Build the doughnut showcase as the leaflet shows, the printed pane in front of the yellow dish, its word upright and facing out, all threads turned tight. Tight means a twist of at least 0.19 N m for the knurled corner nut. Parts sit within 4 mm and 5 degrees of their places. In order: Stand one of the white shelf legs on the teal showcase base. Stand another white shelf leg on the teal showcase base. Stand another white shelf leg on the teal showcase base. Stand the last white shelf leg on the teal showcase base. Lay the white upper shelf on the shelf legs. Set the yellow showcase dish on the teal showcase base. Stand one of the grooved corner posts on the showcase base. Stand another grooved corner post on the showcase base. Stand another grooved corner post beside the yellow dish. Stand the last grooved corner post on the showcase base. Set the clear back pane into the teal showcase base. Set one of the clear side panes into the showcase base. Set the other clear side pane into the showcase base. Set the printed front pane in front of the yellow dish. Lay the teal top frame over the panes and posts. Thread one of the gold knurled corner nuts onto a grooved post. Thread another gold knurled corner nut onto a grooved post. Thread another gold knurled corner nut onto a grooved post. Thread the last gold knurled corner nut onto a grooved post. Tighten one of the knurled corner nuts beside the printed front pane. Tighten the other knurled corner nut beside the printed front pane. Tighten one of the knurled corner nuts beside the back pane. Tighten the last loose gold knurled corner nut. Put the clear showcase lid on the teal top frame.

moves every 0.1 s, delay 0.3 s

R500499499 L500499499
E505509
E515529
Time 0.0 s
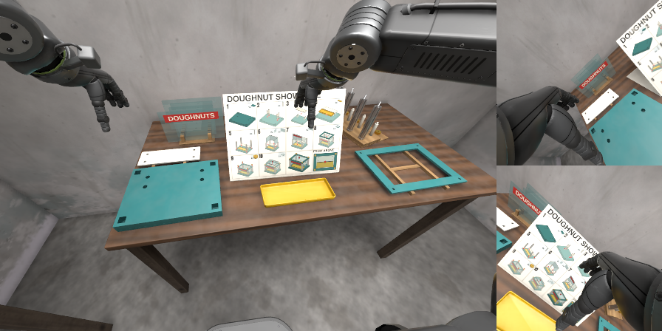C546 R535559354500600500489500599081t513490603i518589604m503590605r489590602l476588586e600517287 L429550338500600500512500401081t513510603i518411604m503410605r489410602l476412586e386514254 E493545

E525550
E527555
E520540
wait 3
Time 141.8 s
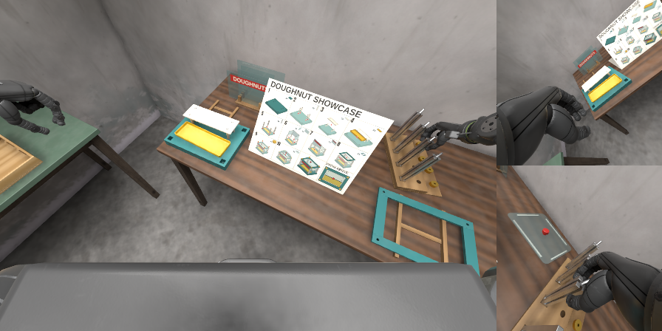C559 R654626350500600500520500598024t513520604i520557605m505557605r492534556l482533550e625555263 L398569317500600500458500409016t512475604i520446605m505446605r492466555l482467550e371555231 E500558

Rt500499500i500495500m500495500
Rt500504499i500498499m500498499
Rt501513496i499495498m500496497r500500498l500500498
Rt502522493i499493497m499494496
Rt502522493i498491497m499492496r500500497l501500498
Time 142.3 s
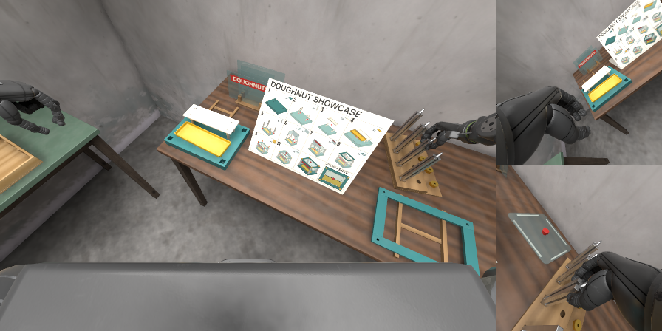C559 R654626350500600500520500598018t513521605i520551606m505551606r492534556l482533550e625554263 L398569317500600500458500409016t512475604i520446605m505446605r492466555l482467550e371555231 E500558

R499494499i498490496m499491496l501501498
R499485499r500500498
R499472499501499500500r500500498l500500498
R499460499501497500500r500500498l500500498
R500449498500494500500
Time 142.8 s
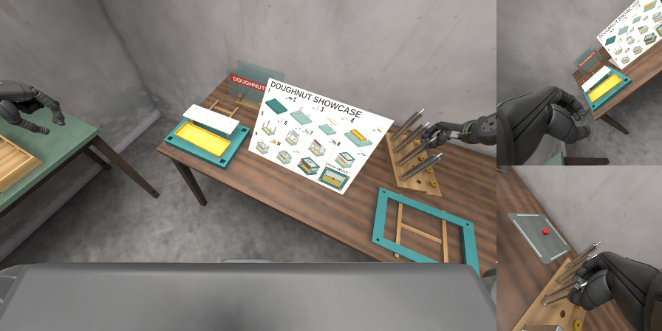C559 R654625350500600500520500598015t513525604i519552605m505552605r492534553l483533547e625554263 L398569317500600500458500409016t512475604i520446605m505446605r492466555l482467550e371555231 E500558

R499439499500492500500r500500498l500500498
R500433499500490500500
R499430499500490500500r500500498l500501498e501483498 Le499500501
R492435494500489500500
R478445487500490500500
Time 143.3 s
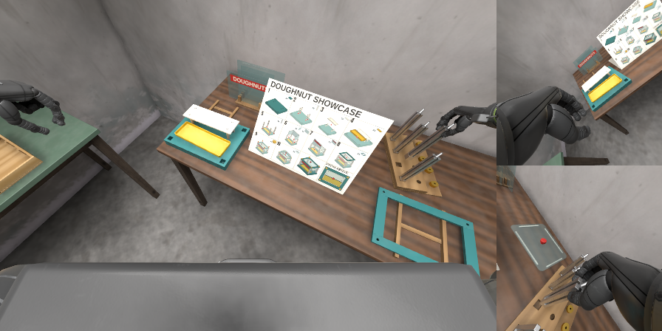C559 R654607350500600500513500599014t513524604i519552605m505551605r492534550l482533545e626550259 L398569317500600500458500409016t512475604i520446605m505446605r492466555l482467550e371555231 E500558

R463460478500489500500r499501499l500501499
R449474472500489500500
R441485469499489500500
R437491469499490500500
R435494471499490501500r500501499
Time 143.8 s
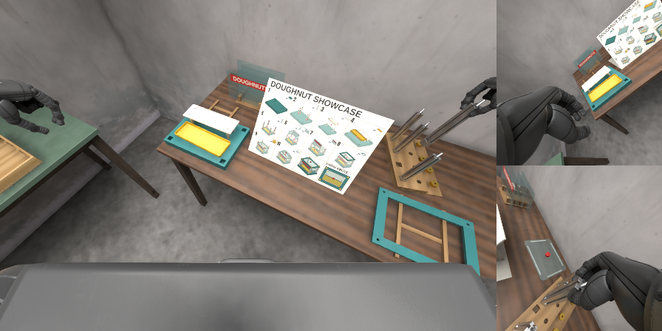C559 R649586347500600501500499600014t513524604i519552605m505551605r492534548l482535543e628546253 L398569317500600500458500409016t512475604i520446605m505446605r492466555l482467550e371554230 E500558

R434496473499489501500
R433496474500489501500 L499500499
R432497475499489501500
R431498477499489501500
R430499479499489502500
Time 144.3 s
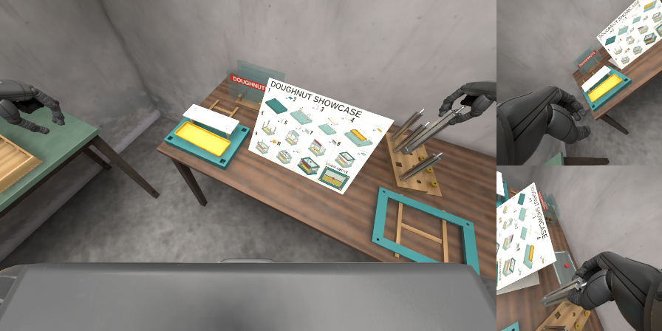C559 R622581335501600501484500599014t513524604i519552605m505551605r491535547l482535542e629549239 L398569318500600500458500409016t512475604i520446605m505446605r492466555l482467550e371554231 E500558

R430499482500489502500
R429499484500489501500
R429500486499489501500
R429500489499489501500
R428500491499489501500
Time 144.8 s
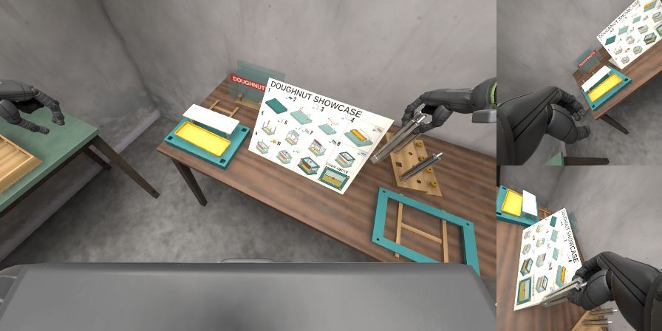C559 R594580326501600501470500595014t513524604i519552605m505551605r491535547l482535542e629549236 L397569318500600500458500409016t512475604i520446605m505446605r492466555l482467550e371554231 E500558

R428501494500489501500e494487543
R428501496500489501500e491484549
R428501498500489501500e486481556
R429501501500489501500e479479561
R429501504500489501500
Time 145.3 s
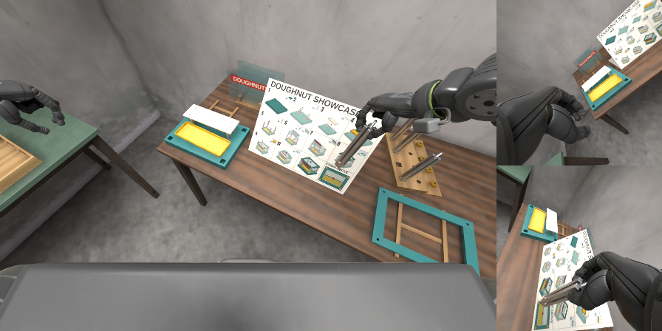C559 R565581323501600500456500590014t513524604i519552605m505551605r491535547l482535542e629547248 L398570318500600500458500409016t512475604i520446605m505446605r492466555l482467550e371555231 E500558

R429502506500489501500
R429503508500489501500
R430503511500489501500
R430503514500490501500e450490559
R431503516500490501500t501520493i499490497m500492497r500501500e446492554
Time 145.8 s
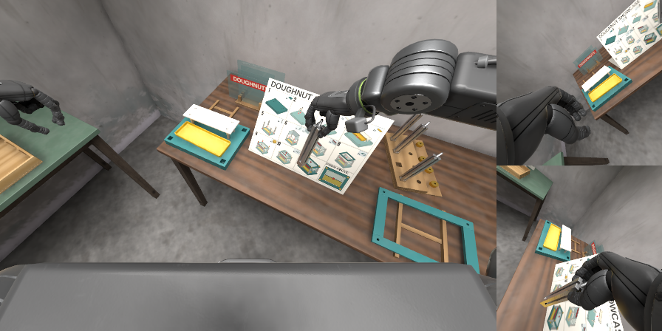C559 R537581325501600500443501582014t513524604i519552605m505551605r491535547l482535542e621538272 L398569318500600500458500409016t512475604i520446605m505446605r492466555l482467550e371555231 E500558

R432503518500490501500e444493548
R433504521500489501500e442497543
R434504523500489501500e441500538
R434505525500489502500e441503533
R435505527501490502500
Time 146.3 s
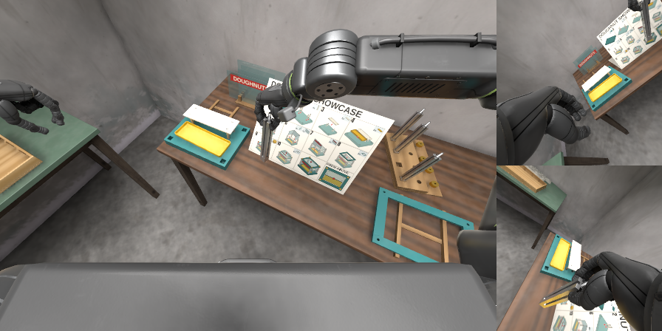C559 R509582331502600500432501573014t512525604i520552605m505552605r491536547l482535542e601534295 L398569317500600500458500409016t512475604i520446605m505446605r492466555l482467550e371554230 E500558

R437506529501490502500
R438507531501490501500
R439507533501489501500
R440508534501489501500
R442511534501490501500
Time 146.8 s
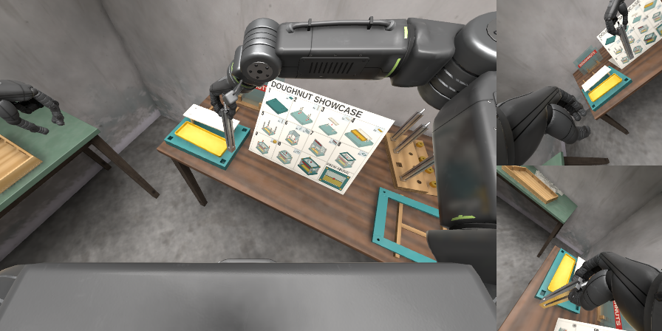C559 R483585343501600499422501562014t512525604i520552605m505552605r492536547l482535542e576534309 L398569317500600500458500409016t512475604i520446605m505446605r492466555l482467550e371555230 E500558

R445515535501490501500
R456521528501491501500
R473527517501493501500
R489525507501495501500e480517497
R498516501
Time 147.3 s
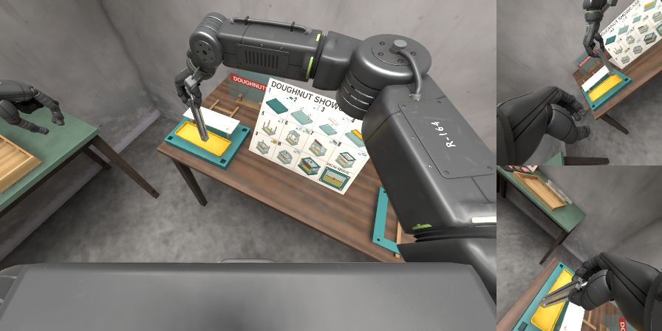C559 R459589357502600499413502550014t512525604i520552605m505552605r492536547l482535542e549542313 L398569317500600500458500409016t512475604i520446605m505446605r492466555l482467550e371555230 E500558

hold
R501502498501500501500t503519493i498489496m500490496
hold
hold
L501499499
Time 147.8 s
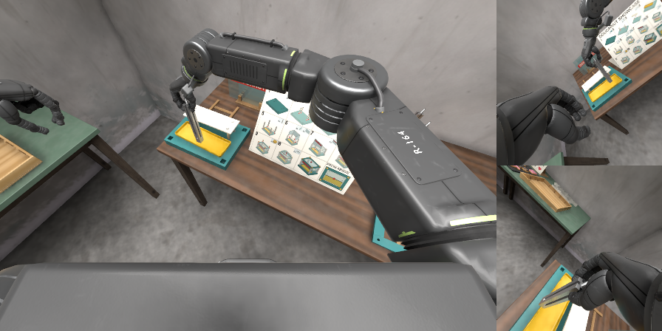C559 R454596360501600500410501544014t512525604i520552605m505552605r492536547l482535542e539549312 L398569317500600500458500409016t512475604i520446605m505446605r492466555l482467550e371555230 E500558

hold
hold
R503498499
R504498499
hold
hold
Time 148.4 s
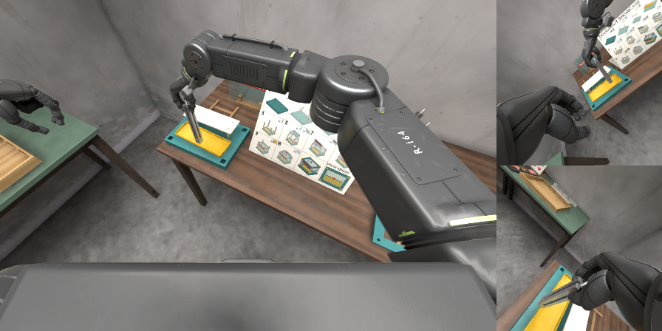C559 R454597360500600500411500545014t512525604i519552605m506552605r492536547l482535542e539549312 L398569317500600500458500409016t512475604i520446605m505446605r492466555l482467550e371554230 E500558

hold
hold
B501500500
B507502500
Rt504519493 B516505500
B526508500
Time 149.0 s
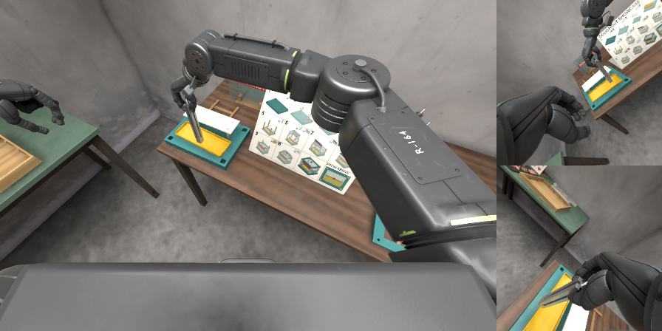C559 R455596360500600500411500545014t512525604i519552605m506552605r492536547l482535542e540549313 L398569317500600500458500409016t512475604i520446605m505446605r492466555l482467550e372555230 E500558

B535510500
B543512500
B549514500
B553515499
B556516499
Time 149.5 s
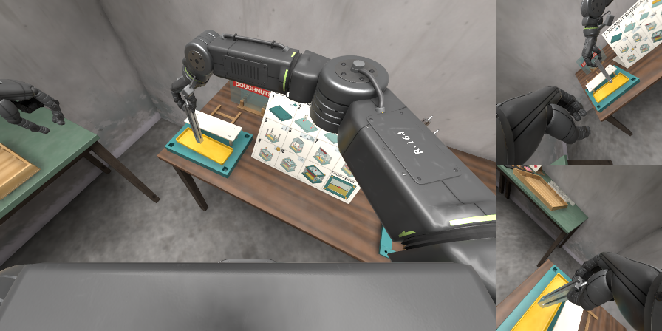C559 R454596361501600500411500545014t514525604i519552605m506551605r492536547l482535542e540549311 L398569318500600500458500409016t512475604i520446605m505446605r492466555l482467550e372554229 E500558

Rt501520493i499489496 B557516500
B556516500
B554516500
B550515500
B544513500
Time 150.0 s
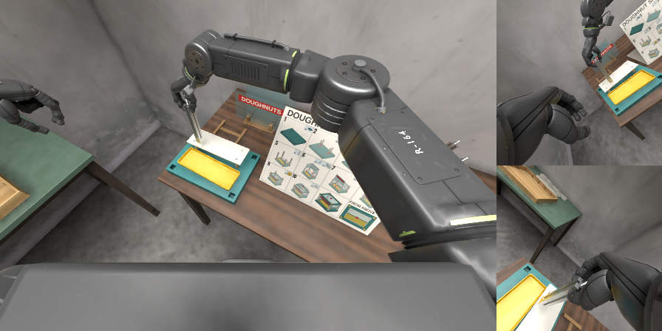C559 R455597360500600500411500545014t514525604i520552605m506551605r492536547l482535542e541549310 L398569317500600500458500409016t512475604i520446605m505446605r492466555l482467550e372554227 E500558

B536510500
B528508500
B519505500
B509503499
hold
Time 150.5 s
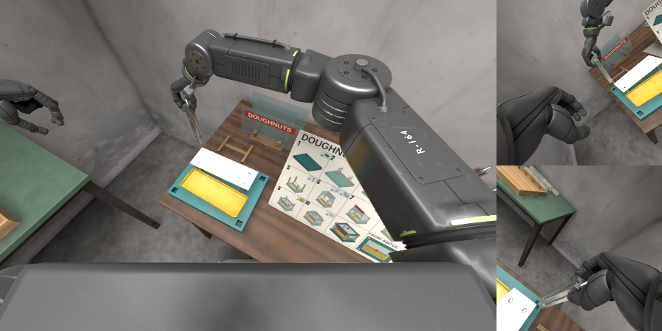C559 R455597360501600500411500545014t513525604i520552605m506551605r492536547l482535542e541548310 L398569317500600500458500409016t512475604i520446605m505446605r492466555l482467550e372555227 E500558

hold
hold
hold
hold
R501500500
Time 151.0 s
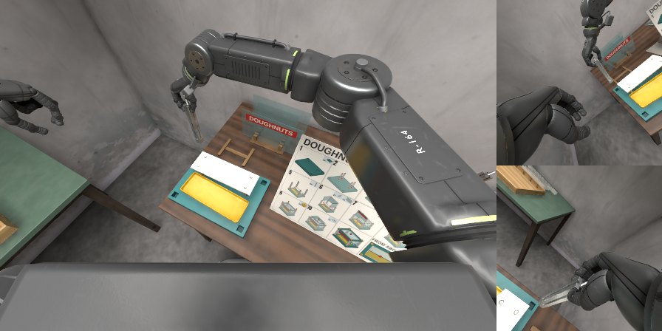C559 R455596360500600500411500545014t513525604i520552605m506551605r492536547l482535542e541548313 L398569317500600500458500409016t512475604i520446605m505446605r492466555l482467550e372555230 E500558

hold
hold
R498510500499500500500
R496524501497500499500
R497538497
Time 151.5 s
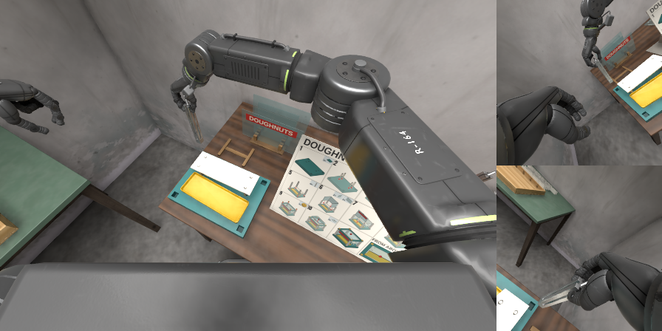C559 R455597360500600500411500545014t513525604i520552605m506551605r492536547l482535542e540549312 L398569317500600500458500409016t512475604i520446605m505446605r492466555l482467550e372554230 E500558

R500544491
R504541488e505526498
R505533489e505522498
R504520492e502516498
hold
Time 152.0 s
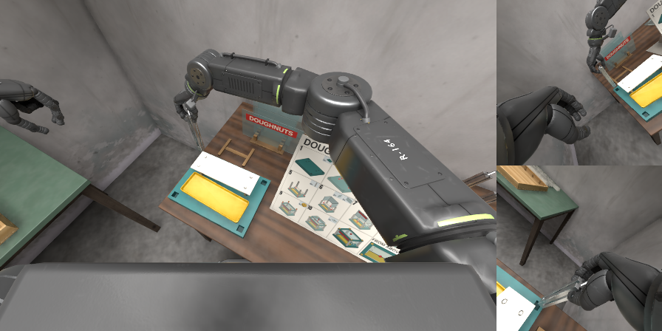C559 R454609359502600497411503545014t513525604i520552605m506551605r492536547l482535542e537555312 L398569317500600500458500409016t512475604i520446605m505446605r492466555l482467550e372554230 E500558

hold
hold
hold
hold
R502500499
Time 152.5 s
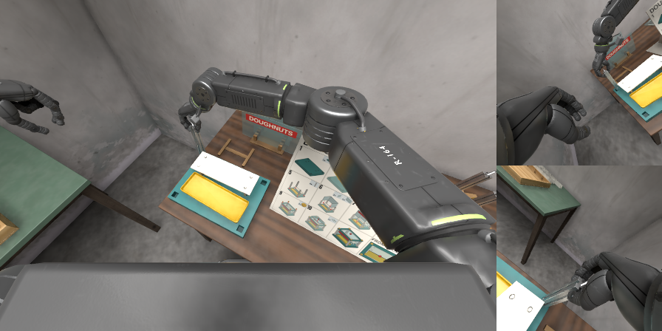C559 R454616357501600497411502545014t513525604i520552605m506551605r492536547l482535542e539561311 L398569317500600500458500409016t512475604i520446605m505446605r492466555l482467550e372555230 E500558

R502502499499500500500
R501504500
R501504500499500499500
R501504500
R501503499
R501504499
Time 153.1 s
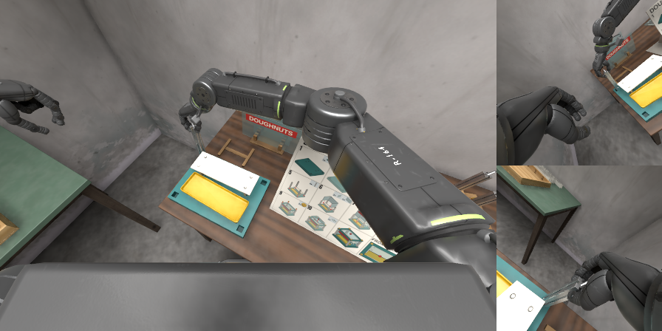C559 R454617357501600497410503545014t513525604i520552605m506551605r492536547l482535542e538561311 L398569317500600500458500409016t512475604i520446605m505446605r492466555l482467550e371555230 E500558

R501504499
R502505499
R502506498
R501499499
hold
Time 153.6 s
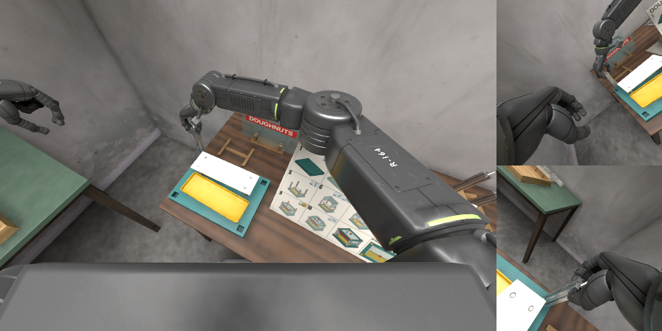C559 R454619358502600496411504545014t513525604i520552605m506551605r492536547l482535542e537562311 L398569317500600500458500409016t512475604i520446605m505446605r492466555l482467550e372555230 E500558

hold
hold
hold
hold
R502499498
